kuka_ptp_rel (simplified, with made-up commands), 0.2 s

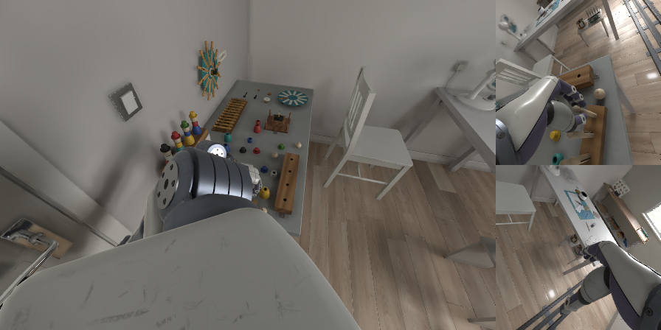R joints 110 4 -83 69 -108 90 -116, 621 66 1240, 0 0 -100, 100 0 0, 96, tips 15 -12 123, 21 106 124, 4 106 125, -13 107 122, -28 104 102. L joints -40 6 61 136 67 -86 -43, 200 421 873, 0 0 -100, -98 22 0, 10, tips 15 -34 124, 24 -59 126, 7 -59 125, -10 -40 66, -22 -39 60. Torso joints 725. Base. Head 71 48. Camera 76 74 1434, 22 63 -75, 94 -33 0

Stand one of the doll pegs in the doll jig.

L: PTP_REL {A1 0.00, A2 -0.12, A3 -0.19, A4 -0.20, A5 -0.16, A6 0.20, A7 -0.24}
L: GRIP(2.1)
L: SET_thumb({thumb_x 0.1, thumb_y -2.4, thumb_z 0.0})
L: SET_index({index_x 0.1, index_y 3.8, index_z 0.1})
L: SET_middle({middle_x 0.0, middle_y 3.2, middle_z 0.1})
